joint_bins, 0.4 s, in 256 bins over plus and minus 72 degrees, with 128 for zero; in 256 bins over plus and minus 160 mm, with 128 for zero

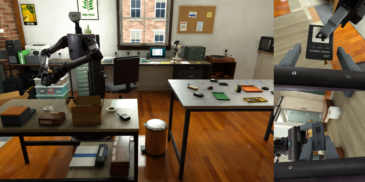R joints 48 49 -91 102 7 16 130, 476 33 174, 33 93 -16, 15 -22 -96, 24. L joints 71 64 -99 113 -20 7 -124, 474 79 172, 29 -75 -59, -95 -30 -9, 79. Torso joints 751. Base. Camera 1158 1778 710, -70 -63 -34, -67 74 1

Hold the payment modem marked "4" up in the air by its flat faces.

128 129 129 129 127 127 128 0 129 128 128 129 127 128 129 182 157 128 128 128
